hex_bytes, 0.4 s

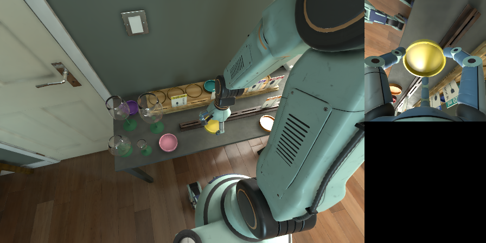R 148 608 314, 0 100 0, -24 0 97, 85, tips 0 -52 147, 43 24 146, -43 25 146. Base. Head -14 62. Camera 717, 0 88 47, 100 0 0

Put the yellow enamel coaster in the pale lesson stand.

98EBBC63A80080080081F800800800800800800800800800800800800800800
